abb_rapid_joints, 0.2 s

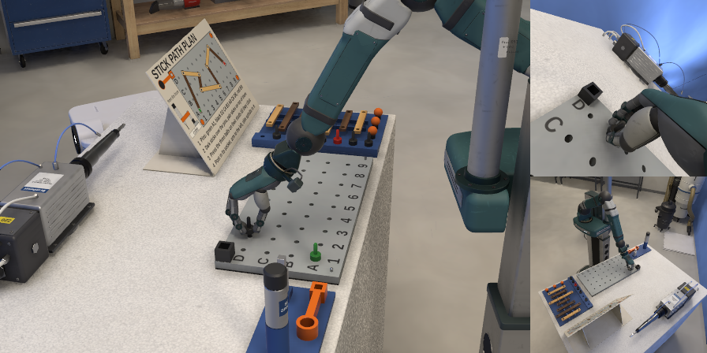R joints -84 48 104 -11 2, 105 592 946, -2 2 -100, 13 99 2, 12, tips 15 32 124, 24 58 126, 6 61 125. Torso joints 768. Base. Camera -1159 471 1774, 87 6 -49, 5 -100 -4
MoveAbsJ [-84.1,48.4,104.1,-10.6,1.8], vmax, fine, tool0;
g_MoveTo 12.3;
Set_thumb [14.8,32.0,124.3];
Set_index [24.5,58.0,125.9];
Set_middle [5.9,60.7,124.9];
Set_torso [768.5];
Set_base [0.0,0.0,0.0];

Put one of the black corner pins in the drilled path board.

MoveAbsJ [-84.1,48.6,104.0,-10.8,1.8], vmax, fine, tool0;
g_MoveTo 0.3;
Set_thumb [18.5,58.4,113.5];
Set_index [21.2,44.1,120.5];
Set_middle [5.5,49.0,119.4];
